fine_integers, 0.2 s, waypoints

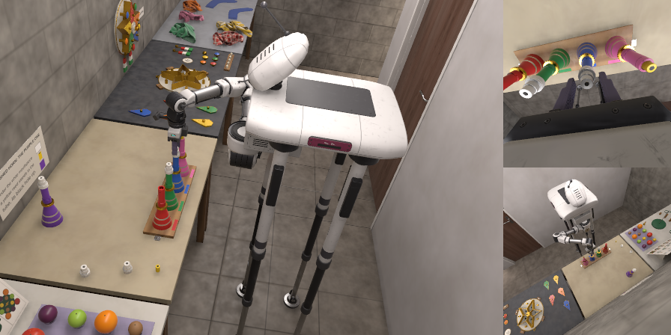R 523 -100 236, 0 0 -100, 4 -100 0, 44. Base. Camera 197 1242 1301, 0 -77 -63, -99 -10 12
52339,-10013,23634,-31407,-616,5,4372,0,0,0

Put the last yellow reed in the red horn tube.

52234,-9019,25634,-31390,-748,70,4372,-3,33,-1
